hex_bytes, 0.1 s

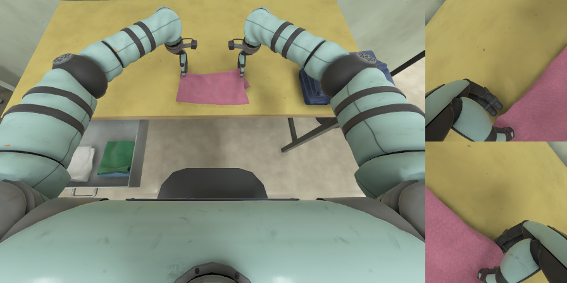R 125 497 488, 0 91 -41, 0 41 91, 28, tips 13 19 105, 18 60 106, 3 60 105. L -125 497 491, 0 91 -41, 0 -41 -91, 29, tips 13 -19 104, 18 -60 105, 3 -60 105. Base. Head 0 63. Camera 1323, 0 95 32, 100 0 0

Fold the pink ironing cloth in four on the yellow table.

800800800800800800A688008008008008008008008008008038177FB800800800A54800800800800800800800800800800800800800800
